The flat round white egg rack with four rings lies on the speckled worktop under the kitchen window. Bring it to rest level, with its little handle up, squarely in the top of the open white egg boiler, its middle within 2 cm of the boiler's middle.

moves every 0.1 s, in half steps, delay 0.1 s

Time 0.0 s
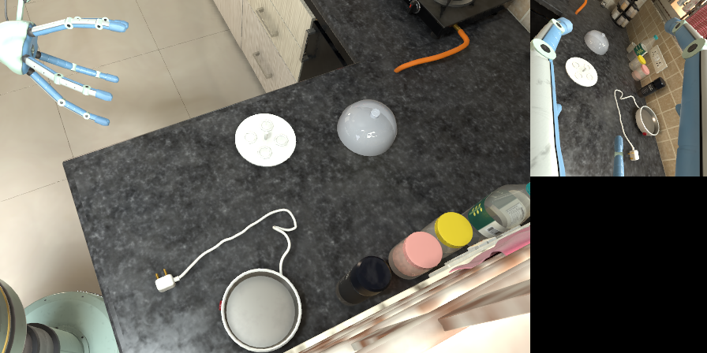C564 R441662382595531498493516402182t500400692i595469692m559581692r441581692l405469692e348595358

hold
R507500503503500504500t500506500i494502500m497495500r503495500l506502500
R519498507505500507500t500512500i489504500m493491500r507491500l511504500
R535500510509502513500t500511500i489504500m493491500r507491500l511504500
R547502514511502519500t500508500i490503500m494491500r506491500l510503500
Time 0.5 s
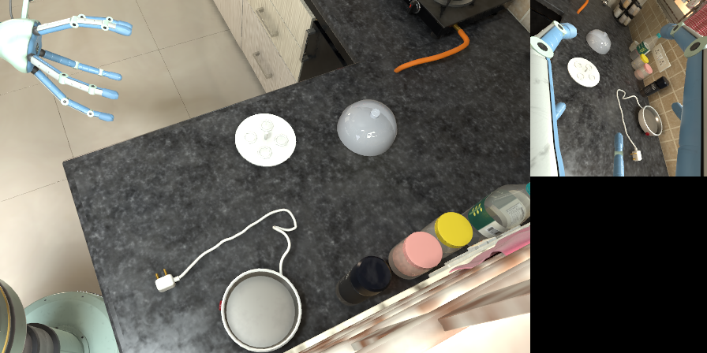C564 R444662383594535499492518402169t500409692i586472692m553573692r447573692l414472692e350594358

R559506515514502522500t500506500i490503500m494491500r506491500l510503500
R566512516516502523500t500505500i490503500m494491500r506491500l510503500
R572520513517504524500t500506500i490503500m494491500r506491500l510503500
R575526514519504525500t500507500i490503500m494491500r506491500l510503500
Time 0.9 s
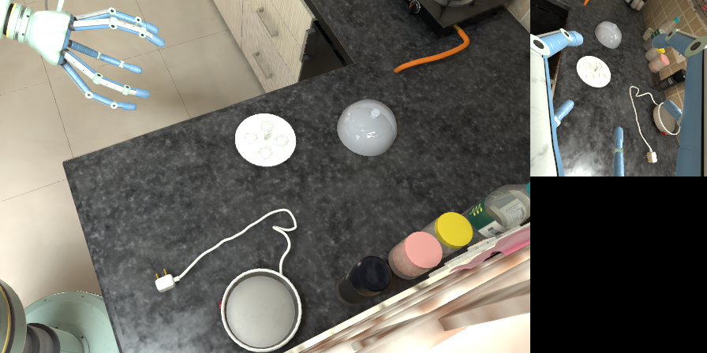C564 R456665386587549500485526405145t500418692i573476692m545562692r455562692l427476692e365587359

R577530511518506522500t500508500i490503500m494491500r506491500l511503500
R577538511518506522500t500509500i489503500m493491500r507491500l511503500
R575544505516506521500t500509500i489503500m493491500r507491500l511503500
R573548506517506519500t500509500i489504500m493491500r507491500l511504500
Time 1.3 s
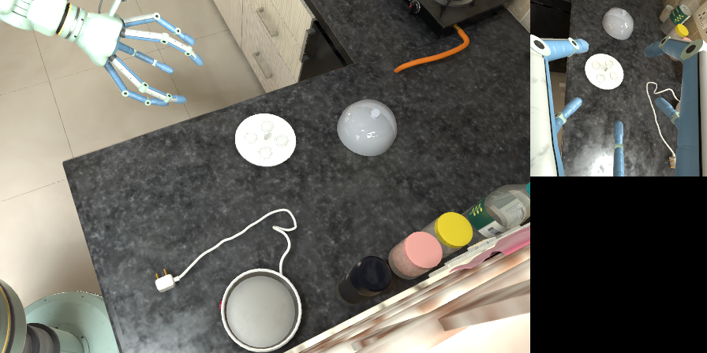C564 R472673389578562502475535410119t500429692i560480692m537551692r463551692l440481692e386584360

R571550505519508516500t500509500i489504500m493491500r507491500l511504500
R570554503517508515500t500509500i489504500m493490500r507490500l511504500
R565558503515508514500t500510500i489504500m493490500r507490500l511504500
R562560505516508512500t500510500i488504500m493490500r507490500l512504500
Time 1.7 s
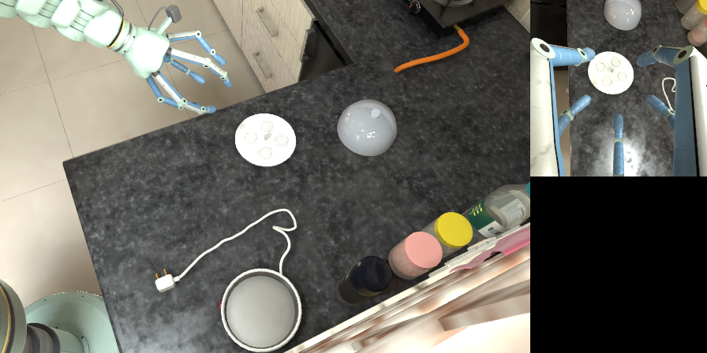C564 R487684390570571504464541416091t500441692i546485692m528539692r472539692l454485692e406589359

R558564504515508510500t500511500i488504500m493490500r507490500l512504500
R558564504516510508500t500512500i488504500m493490500r507490500l512504500
R556566503516510508500t500512500i488504500m492490500r508490500l512504500
R556568505515510505500t500512500i488504500m492490500r508490500l512504500
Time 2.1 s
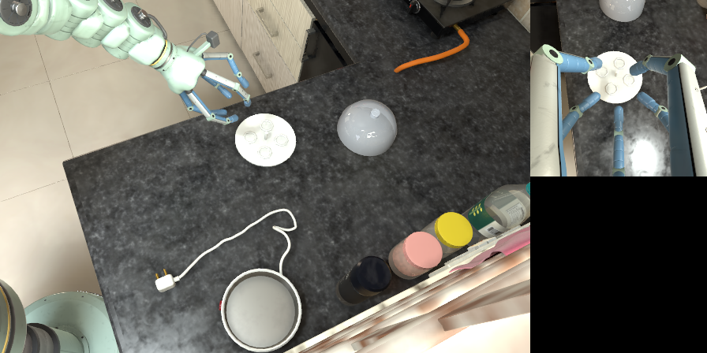C564 R499698391565576506453546424061t500456692i531490692m519527692r481527692l469490692e422600357

R552572503513510504500t500513500i489504500m493491500r507491500l511504500
R551570505514510503500t500513500i494502500m496495500r504495500l506502500
R548568501514508503500t500513500i496501500m498497500r502497500l503501500
R542560500513508502500t500506498i492503497m495493497r505493497l508503497
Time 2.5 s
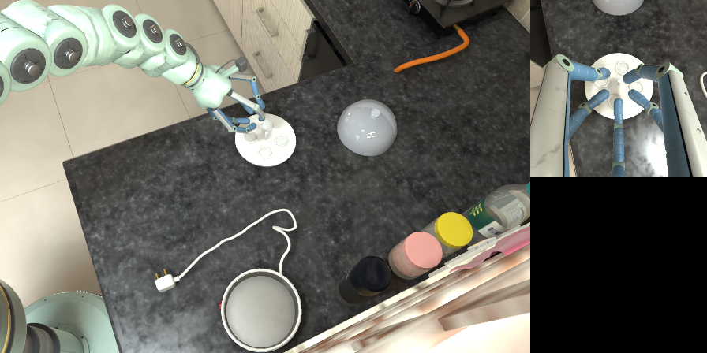C564 R511712392562578508445550433033t500473692i519494692m512516692r488516692l481494692e433615356

R532548502509506500500t500518493i473509488m483477488r517477488l527509488
R521538502507504499500t500501500i499500500m499499500r501499500l501500500
R514524503t500511497i490503496m494492496r506492496l510503496
Rt500494504i512496504m507509504r493509504l488496504
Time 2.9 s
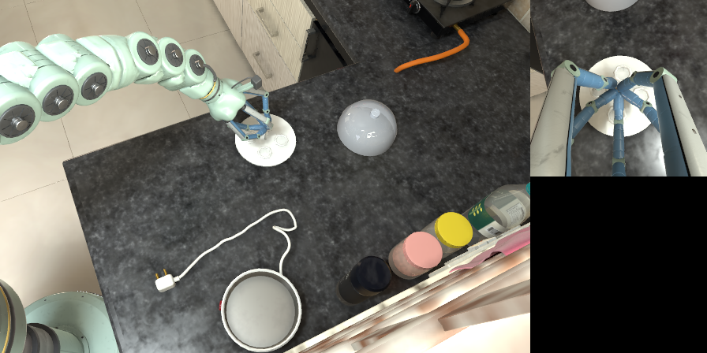C564 R517721392562578509442553439012t500484689i509497688m506508689r494508689l491497688e439628353

Rt500497502
hold
hold
R501510503
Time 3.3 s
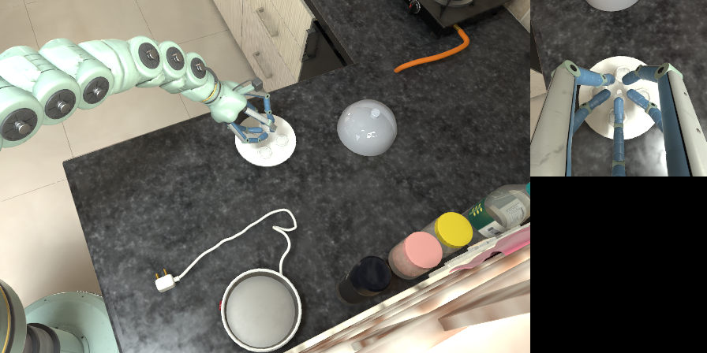C564 R517722392562578510442554439025t500481691i518494691m511515691r489515691l482494691e439630353

R503522504
R503530504
R502532501
R500528500
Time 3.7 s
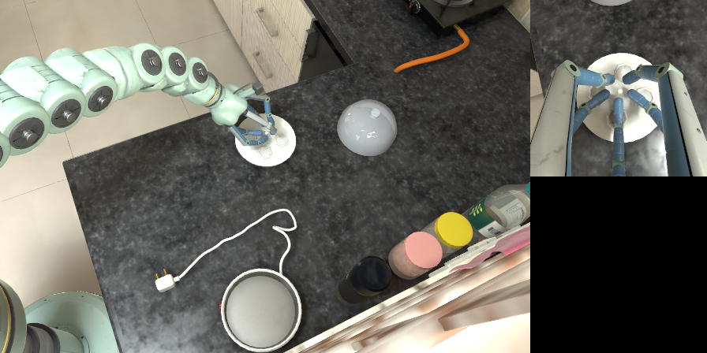C564 R518727393562578510442554439026t500481691i518494691m511515692r489516692l482494691e439635353

R502520501
R501510503
hold
hold
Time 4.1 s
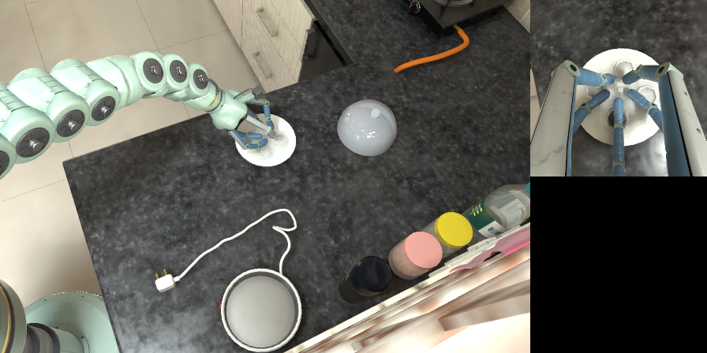C564 R518730393562578510442554439026t500481691i518494691m511516692r489516692l482494691e439640353

Rm500499500r500499500
Rt500505500i496501500m497496500r503496500l504501500
hold
Rt500505500i496501500m497496500r503496500l504501500
Rt500505500i496501500m497496500r503496500l504501500
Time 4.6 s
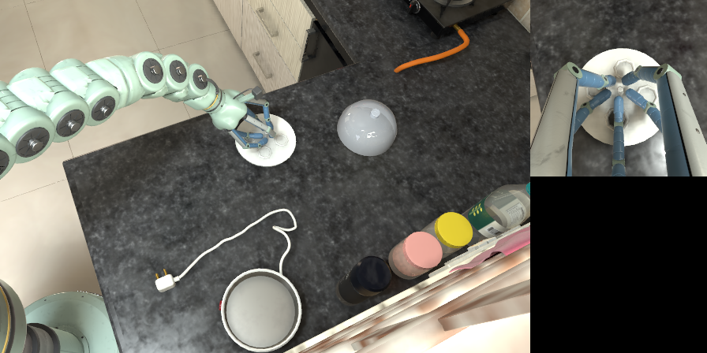C564 R518730393562578510442554439018t500485691i516495691m509513692r491513692l484495691e439641353

Rt500505500i496501500m497496500r503496500l504501500
Rt500505500i496501500m497496500r503496500l504501500
Rt500505500i496501500m497495499r501499499l504501500
Rt500500499i501500500m500499499r500500499l504501500
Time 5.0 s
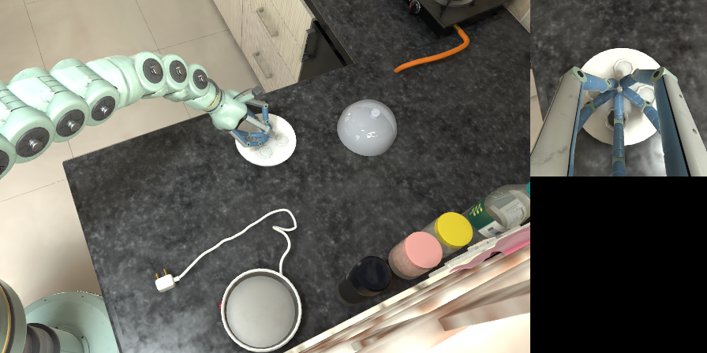C564 R518730393562578510442554439009t500490692i512496691m507509692r493509692l489496691e439640353

Rt500499499l504501500
Rl505502500
Rl505502500
Rl506502500
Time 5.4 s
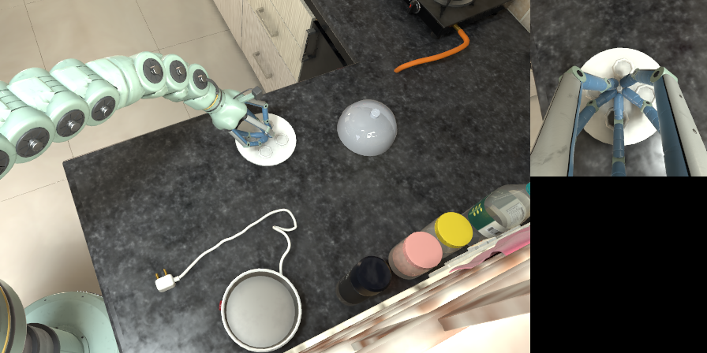C564 R518730393562578510442554439010t500489691i513496692m506509691r493509691l492497692e439641353

Rt500504499i494502498m497495498r503496498l506502497
Rm496494498r504495498l506502496
R503492499498502504500
R503478499497502510500l506502497
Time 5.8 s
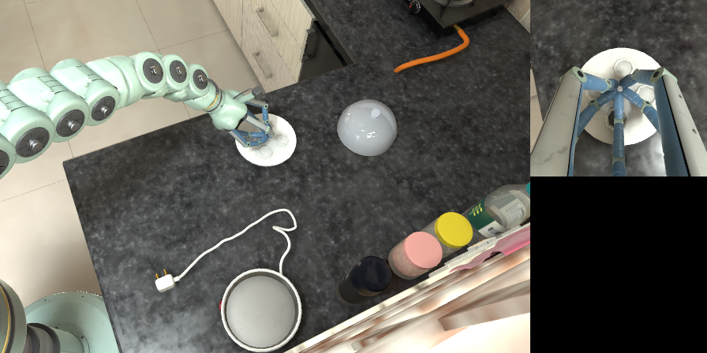C564 R518730393562578510442554439007t500490691i512496691m506508691r494508691l494498692e439641353

R504458497497500514500t500504498i494502498m496495497r503496498l507502497
R503440495499498515500r503495498l508503497
R499432488499500511500t500505497i494502497m495494496r504494497l508503496
R500432478498500508500i493502497m494493496l510503495
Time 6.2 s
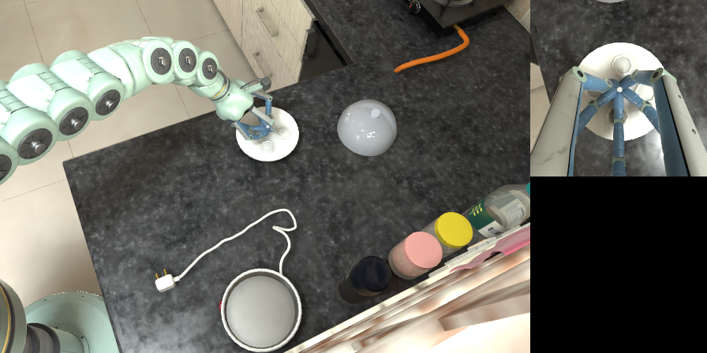C564 R518720392555583509438548438006t500491691i511497691m506508691r495507690l494498692e443634351

R501452480t500506498i492502497m494493496r504494497l509503496
R501478489i493502497
Rt500504499i495501498m495494497r504495498l508503497
Rt500503499i496500499m496496498r503496498l506502497
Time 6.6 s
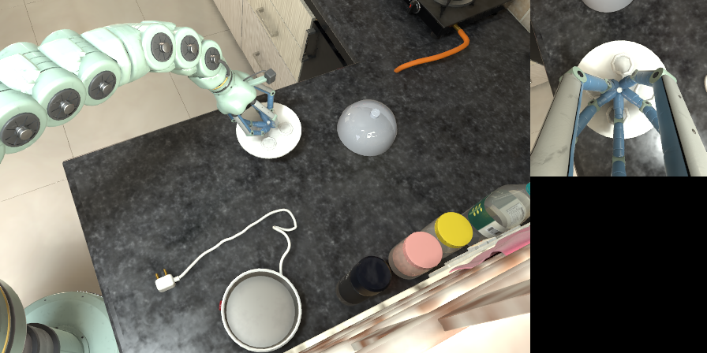C564 R518713389553585509437546438006t500491691i510497690m506508691r495507690l493498691e445621349

Ri496500499m496496498
R499496488500504500500i496500499m495496498
R499492470500508500500i496500498m495496497
R499488446499512502500i495500498m495496497
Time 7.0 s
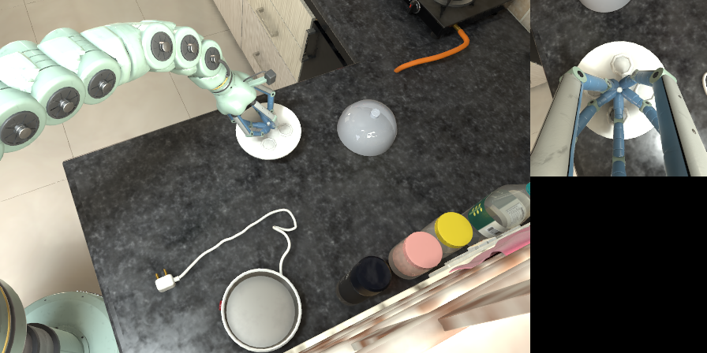C564 R518712388553585508435546439006t500491691i511497691m506508691r495507690l493498691e445620349

R500488427499516502500i495500498m495496497l507502497
R499488411499520502500t500504498i494501498m494495497l508503496
R499490402498524504500t500505498i493501498m493494497r504495497l510503496
R500492398498526504500t500506498i492501498m493494497r505494497
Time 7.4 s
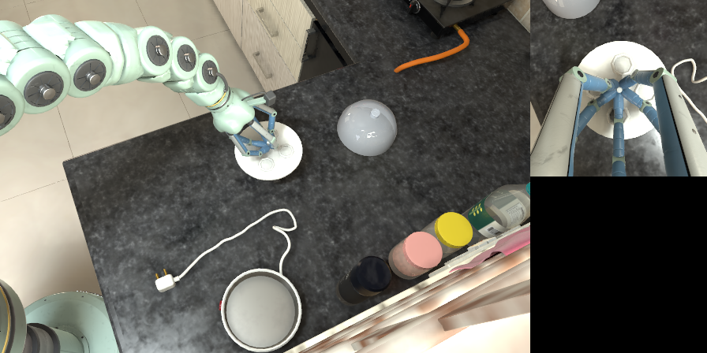C564 R518709371553585502428546448006t500491691i510497690m506508691r495507690l493498691e445610344

R499498397500524504500i493501498m493494497
R499498397500524504500i493501497m493494496l510504495
R499500397498524504500i493501497m493494497
R499502397498524504500i493501497m493494496
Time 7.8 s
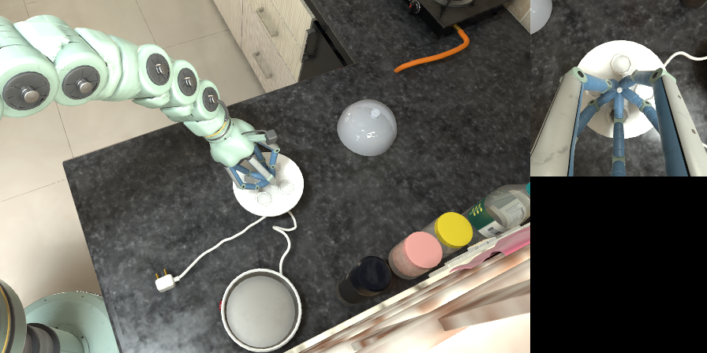C564 R517709348551586493419545461005t500491691i510497691m505508691r495507690l494498691e447603336

R500500395500526504500i493501497m493494496
R501498396500526504500i493501497m493494496
R499500397500524504500i493501497m493494496
R496500398500524504500t500503499i497500499m495497498r502497499l508503497
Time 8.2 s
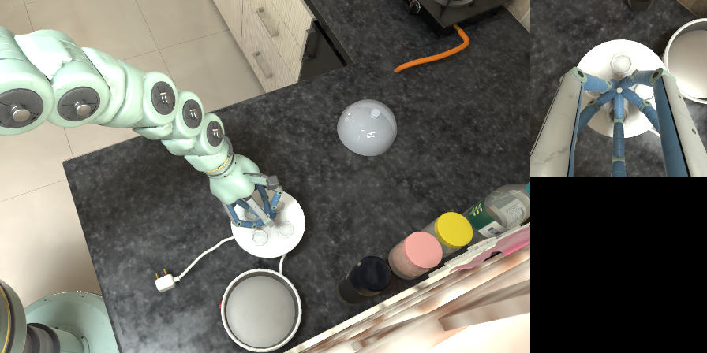C564 R517709326547587485413543477005t500491691i510497690m505507691r495507690l493498691e451599326

R499498397502524505500i497500499m495497498
R499502397502524505500i496500499m495497498
R495506395500524504500i496500499m494497498r503496498l508503496
R495512404500522504500i496500499m494497498l508503496
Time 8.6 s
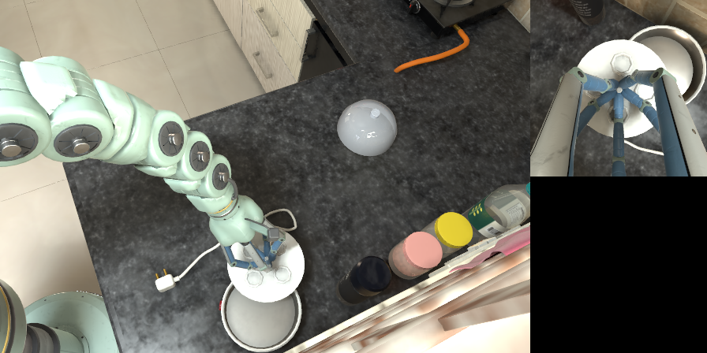C564 R516709303541589478409541493006t500491691i510497691m506508691r495507691l493498692e455596314

R496518420501518503500i496500499m494497498l508503496
R497524441501514503500i496500499m494497498l508503496
R499524462501510503500i496500499m494497498l508503496
R500520478i496500499m494497498l508503496
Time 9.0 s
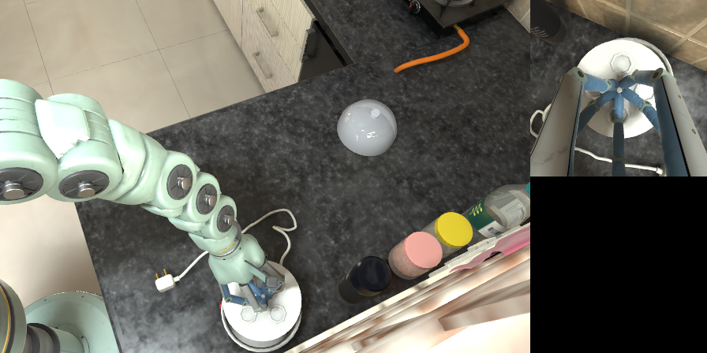C564 R515714287536590475408538505006t500491691i511497691m506508691r495507690l493498691e459597304

R501514489500502500500i496500498m494497497l508503496
R501508498i496500498m494497497l508503496
R502504501i496500499m494497498l508502497
Ri496500499m494497498
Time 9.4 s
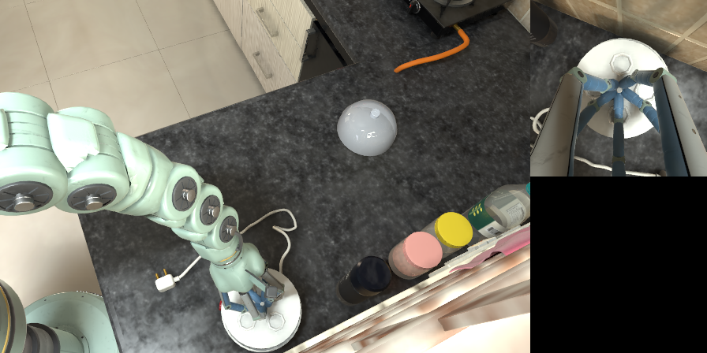C564 R515716285535590474408538506006t500491691i510497691m506508691r495507690l493498691e461600302

Ri496500499m494497498
Ri496500499m494497498
Rt500502499i498500499m497498499r501498499l504501498
Rt500499500i501500500m500501500r500501500l499500500
hold
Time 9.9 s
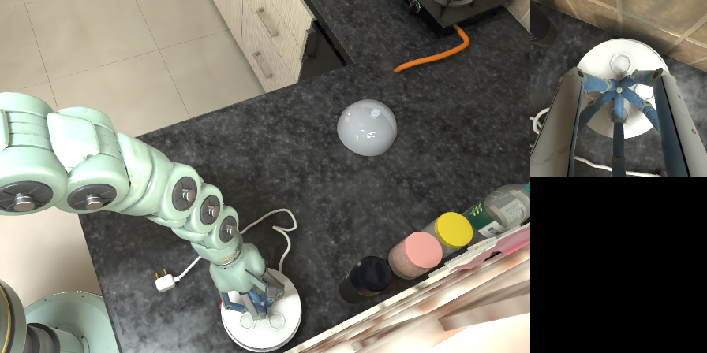C564 R515716285535590474408538506007t500490691i511496691m506508691r495508690l492497692e461600302

Rt500498500i502499500m501502500r499501500l498499500
Rt500498500i502499500m501502500r499502500l498499500
Rt500496500i504499500m502503500r498503500l496499500
Rt500493500i507498500m504506500r495506500l491497500
Ri505498500r496506501
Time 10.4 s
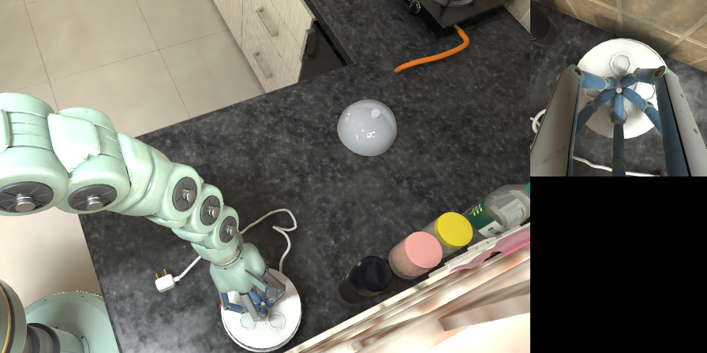C564 R515717285535590474408538506014t500486691i514495691m508511691r493510690l489496692e461600302

hold
Rt500499500
R500488500
R500470500
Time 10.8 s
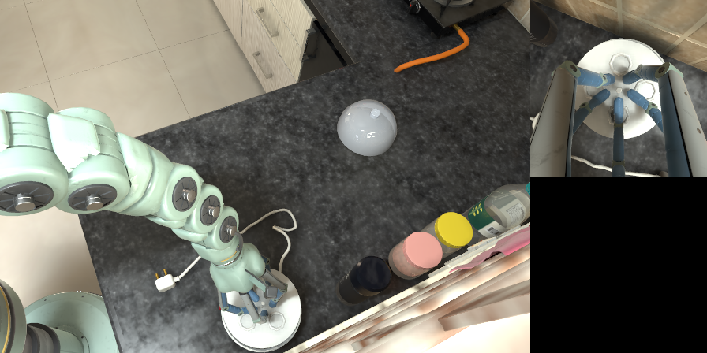C564 R515716285535590474408538506025t500481691i518494691m511515691r489515691l482494692e461600302

R496444503
R494422504
R488414506
R484416510
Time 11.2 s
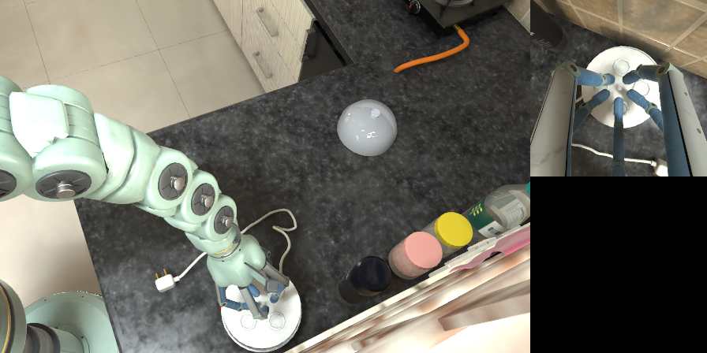C564 R514703286536590475408539506025t500481691i518494691m511515691r489515691l482494692e458590301

R484432510
R488450510
R493474505
hold
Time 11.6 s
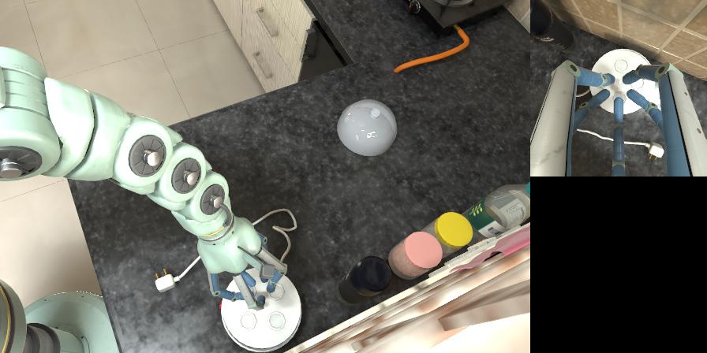C564 R511690288536590475408539506025t500481691i518494691m511515691r489515691l482494692e452578300

R500496500
hold
hold
hold
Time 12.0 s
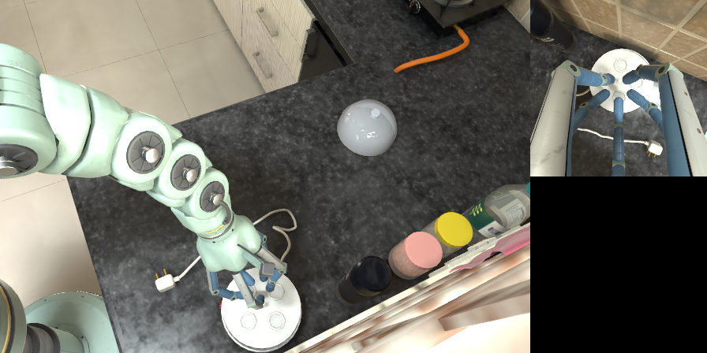C564 R511689288535590474408538506025t500481691i518494691m511515691r489515691l482494692e452577300

hold
hold
hold
hold
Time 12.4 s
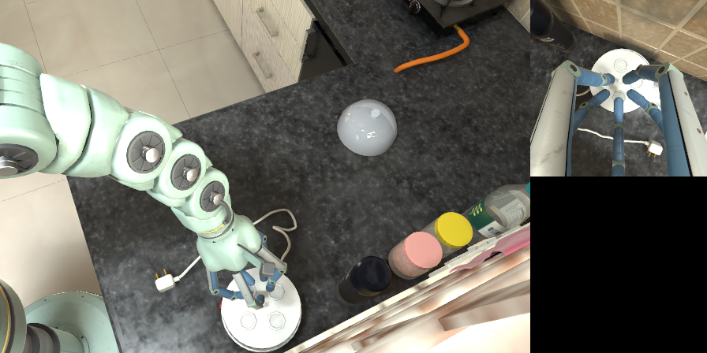C564 R511689288535590474408538506025t500481691i518494691m511515691r489515691l482494692e452577300

hold
hold
hold
hold
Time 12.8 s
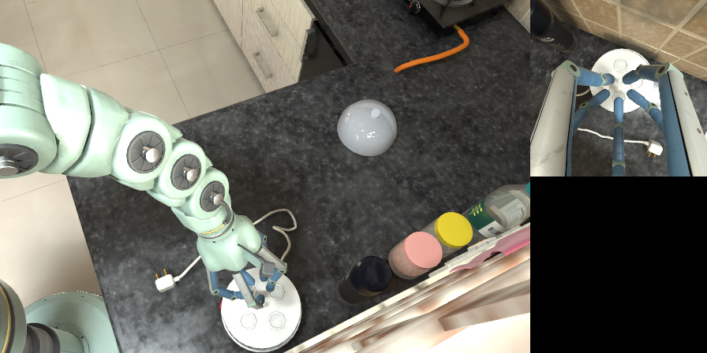C564 R511689288535590474408538506025t500481691i518494691m511515691r489515691l482494692e452577300

done
